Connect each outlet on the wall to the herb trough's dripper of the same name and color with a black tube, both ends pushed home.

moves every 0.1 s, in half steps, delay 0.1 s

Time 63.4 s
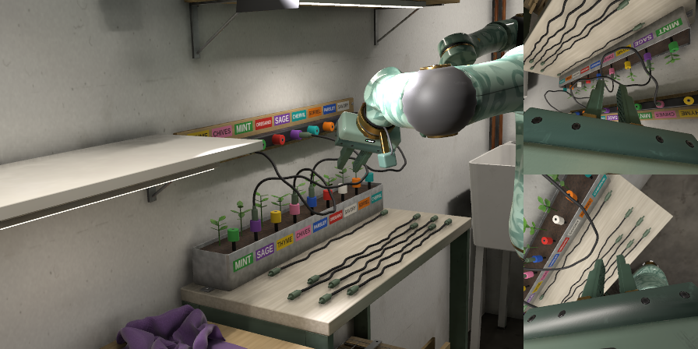C511 R599565664478593530595515526020e665503693 L537566572473570566404474488021e553522464

R541548521494514503500 L508526494
R516518506 L503504497
hold
hold
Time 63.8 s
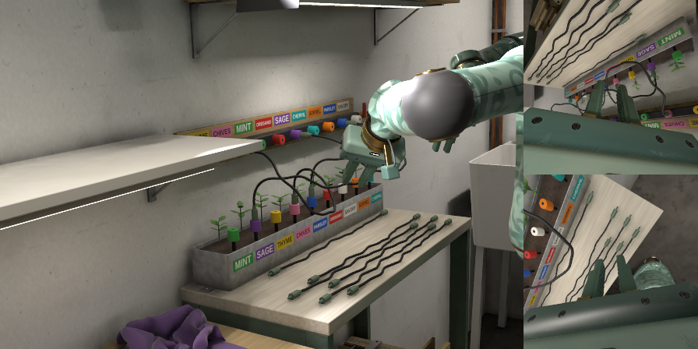C511 R606574667478593529597517517020e675510695 L538571571474573563404472492021e553523464

hold
hold
hold
R500498500 L500498500
hold
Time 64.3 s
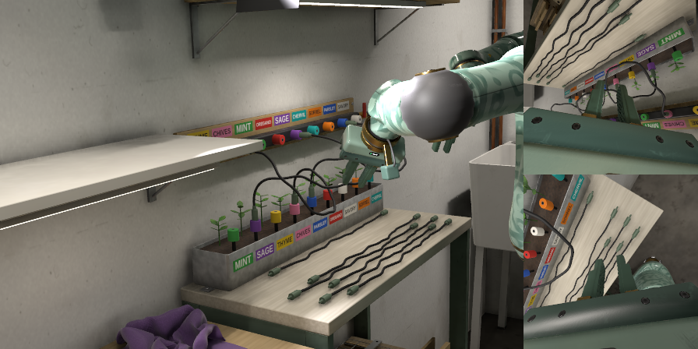C511 R606574667479593529597517517020e675510695 L538571571474573563404472492021e552523464

hold
R501500501
hold
R509518508496506502500 L504520498494504503500
R525554523493514505500 L510560495485510505500
